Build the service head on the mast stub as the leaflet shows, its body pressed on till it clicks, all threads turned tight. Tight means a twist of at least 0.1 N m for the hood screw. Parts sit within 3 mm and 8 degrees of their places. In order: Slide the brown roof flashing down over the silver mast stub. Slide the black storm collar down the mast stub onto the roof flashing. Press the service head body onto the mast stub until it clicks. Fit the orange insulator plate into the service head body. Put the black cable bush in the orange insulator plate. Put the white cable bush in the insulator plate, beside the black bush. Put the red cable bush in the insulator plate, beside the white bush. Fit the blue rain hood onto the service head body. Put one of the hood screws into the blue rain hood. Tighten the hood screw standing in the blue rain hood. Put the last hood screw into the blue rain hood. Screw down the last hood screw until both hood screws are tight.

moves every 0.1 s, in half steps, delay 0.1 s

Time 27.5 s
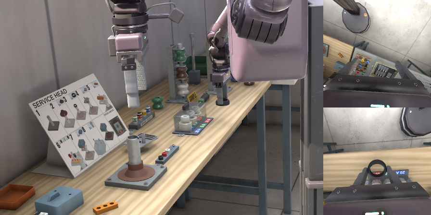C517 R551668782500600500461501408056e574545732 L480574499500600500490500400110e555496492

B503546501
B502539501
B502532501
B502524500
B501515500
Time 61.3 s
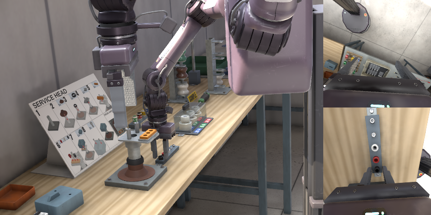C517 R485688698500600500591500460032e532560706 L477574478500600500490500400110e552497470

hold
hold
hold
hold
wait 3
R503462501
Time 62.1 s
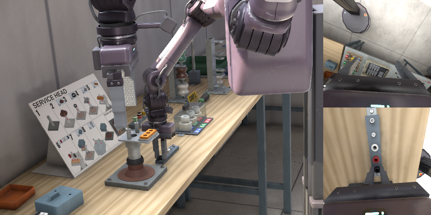C517 R485688698500600500591500460017e532560706 L477574478500600500490500400110e552497470

R502422499
R499392489
R499380478
R497376464
R493378448
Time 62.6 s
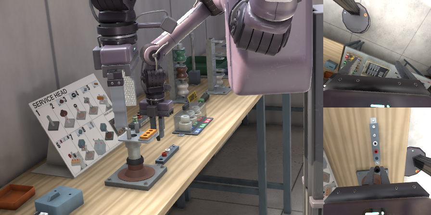C517 R484660694499600500591501460017e545551711 L477574478500600500490500400110e552497470

R490384436
R489396428
R485426410
R484462399e434486487
R491512429e441496488
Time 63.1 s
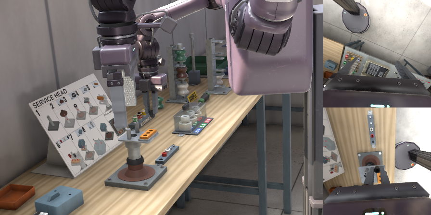C517 R480637672499600500591501460017e539547710 L477574478500600500490500400110e552496470

R496544469e464506493
R501536493
R503510501
hold
hold
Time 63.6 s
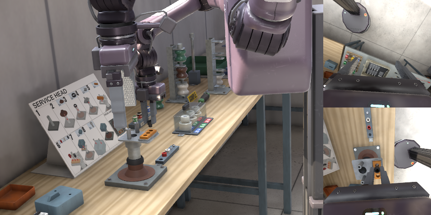C517 R479644668500600500591500460017e535548709 L477574478500600500490500400110e552497470

R501506502
R501512502
R500514500
R502514499
R504514500
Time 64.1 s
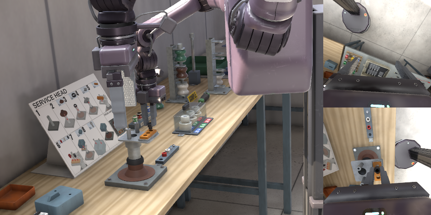C517 R479646668500600500591500459017e535549708 L477574477500600500490500400110e552497470

R503514501
R503516501
R503520501
R503522501
R503524501
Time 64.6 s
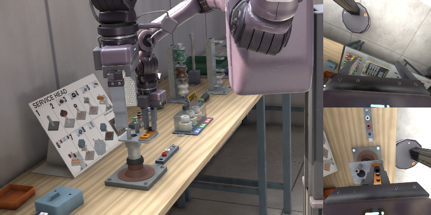C517 R479649668499600500591501460017e533550708 L478574477500600500490500400110e552497470

hold
hold
R503516501
R504510500
R503504501
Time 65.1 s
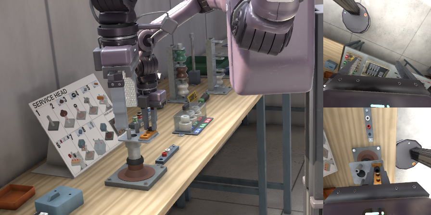C517 R479649668499600500591501460017e533550708 L477574477500600500490500400110e551497470

R503500501
hold
hold
R504500500500500500515
hold
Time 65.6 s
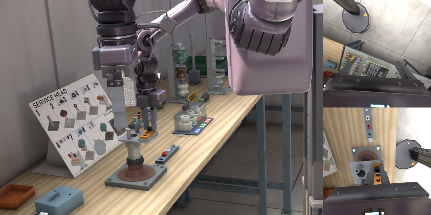C517 R479649668500600500591500460017e534550708 L477574477500600500490500400110e552497470

hold
hold
hold
hold
R502494499
R502468499
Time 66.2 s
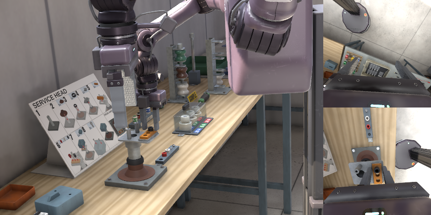C517 R479649668500600500591500460032e534550708 L477574477500600500490500400110e552497470

R503444507500498500500
R512452541500486500500
R523480578500474500500
R526520594500472500500
R528552593500472500500
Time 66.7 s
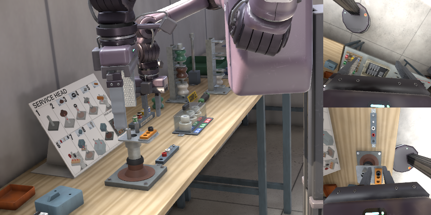C517 R483643682500600500597500474032e546549711 L477574477500600500490500400110e552497470

R525572588500470500500
R523578582500470500500
R521580578500472500500
R522580576501472502500
R520580568501472502500e477508498
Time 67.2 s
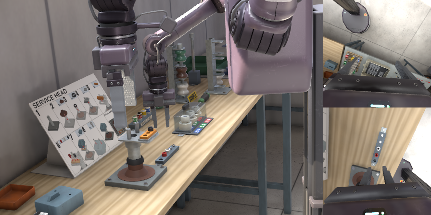C517 R488662703501600499600499499032e550551711 L477574478500600500490500400110e552497470

R519580555501474502500
R508570532501478502500
R506556508500484500500
R501530497501492502500
hold
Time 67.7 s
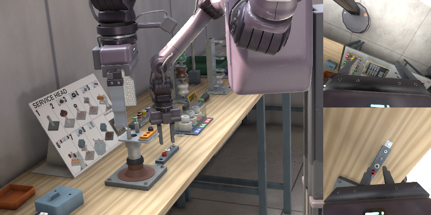C517 R491681713500600499598500519032e542556710 L477574478500600500490500400110e552497470

hold
R502496499500500500500
hold
R499502498
R501516497
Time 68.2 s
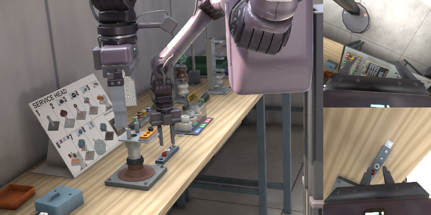C517 R491681713500600500598500519032e541556710 L477574478500600500490500400110e552497470

R502530499
R502530499
R502524499
R504512498
R502502499
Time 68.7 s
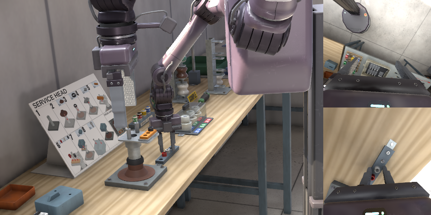C517 R491688713500600500598500519032e537559708 L477574478500600500490500400110e552497470

hold
hold
R502498499500500500468
hold
hold
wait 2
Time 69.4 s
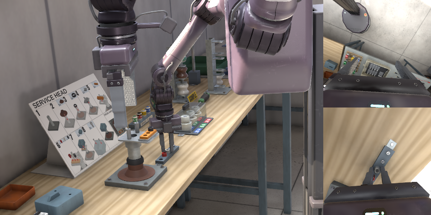C517 R491688713500600500598500519017e537559708 L477574478500600500490500400110e552497470

hold
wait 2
R502462499500502500500
R501422497500504500500
R499396483500514500500
R494386463500524500500
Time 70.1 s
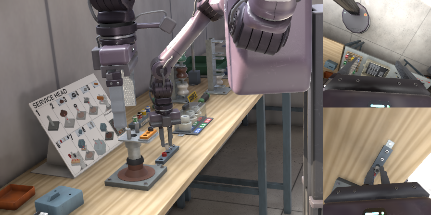C517 R491680713500600500598500518016e543556710 L477574478500600500490500400110e552497470

R486388441500528500500
R480398419499530498500
R475406408501530497500
R474410406501530497500
R474416402499530498500
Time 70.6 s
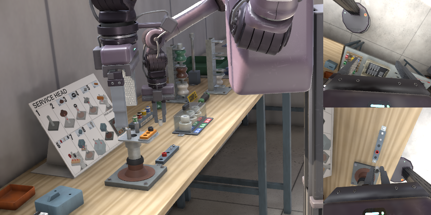C517 R486651696499600500600501492016e551550712 L477574478500600500490500400110e552497470

R473426395500532500500e443484491 Le498500501
R473456389500532500500e423486485
R473488394500528500500e415492478
R482526429497520499500e434506482
R493548470498510501500e464510488
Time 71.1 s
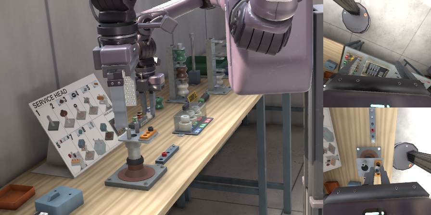C517 R478638665500600501593500463016e532548707 L477574477500600500490500400110e552497470

R502536495498504501500e486510493
R505512502
hold
R503498501
hold
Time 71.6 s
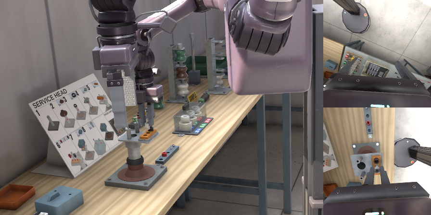C517 R477644664500600500591500460016e531549707 L477574478500600500490500400110e552497470

R499506498
R500512500
R503514501
R503512501
R503514501
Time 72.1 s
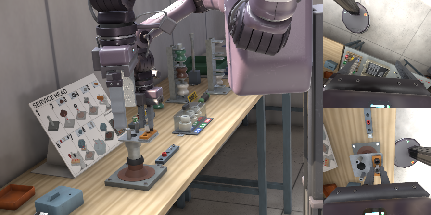C517 R477646663500600500592500460016e530550707 L477574477500600500490500400110e552497470

R503514501
R502516499
R502518499
R503518501
R503524501
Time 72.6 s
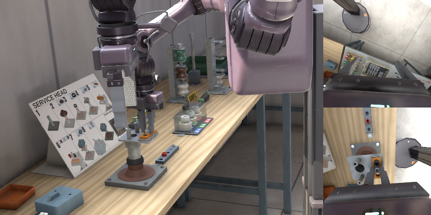C517 R477650663500600500592500460016e529551706 L477574477500600500490500400110e552497470

hold
hold
R503518501
R503510501
R503504501
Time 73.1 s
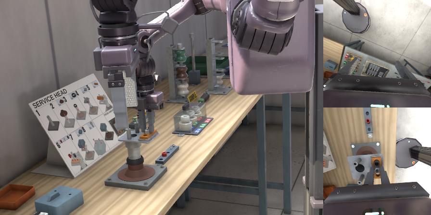C517 R477650663499600500592500460016e529551706 L477574477500600500490500400110e551497470

R503500501
hold
hold
R502500499501500502515
hold
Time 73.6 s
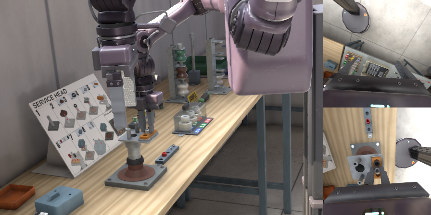C517 R477650663500600500592500460016e529551706 L477574477500600500490500400110e552497470

hold
R503500501
hold
hold
R502482499
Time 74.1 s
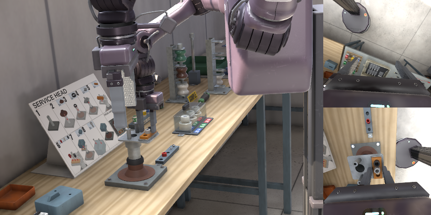C517 R477650664500600500592500460031e530551706 L477574477500600500490500400110e552497470

R502452499
R508442523
R520456561
R526488589
R527526600
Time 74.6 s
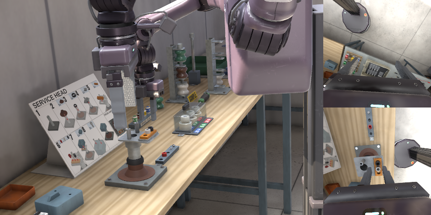C517 R479639672499600500592501460031e541549710 L477574477500600500490500400110e552497470

R526558594
R523576582
R518586571
R518590567e491508500
R517590560
